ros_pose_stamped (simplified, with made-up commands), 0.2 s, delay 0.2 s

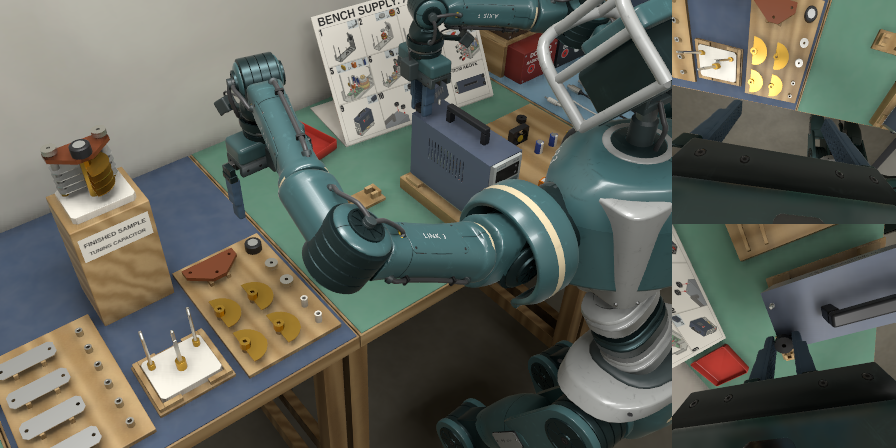R 488 24 192, 1 1 -100, -100 6 -1, 23. L 344 446 273, 0 0 -100, 0 -100 0, 110. Base. Camera -458 839 1001, 63 -40 -67, -57 -82 -4
right_pose: {position: {x: 0.4884, y: 0.0238, z: 0.1918}, orientation: {x: -0.685, y: 0.729, z: -0.001, w: 0.006}}
right_gripper: {position: 0.0229}
left_pose: {position: {x: 0.3437, y: 0.4457, z: 0.2725}, orientation: {x: -1.000, y: -0.001, z: 0.000, w: 0.000}}
left_gripper: {position: 0.1100}
base: {forward: 0.0000, left: 0.0000, turn_left: 0.000}

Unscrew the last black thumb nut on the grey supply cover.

right_pose: {position: {x: 0.4885, y: 0.0238, z: 0.1918}, orientation: {x: -0.880, y: 0.475, z: -0.002, w: 0.003}}
right_gripper: {position: 0.0190}
left_pose: {position: {x: 0.3436, y: 0.4456, z: 0.2726}, orientation: {x: -1.000, y: -0.001, z: 0.000, w: 0.000}}
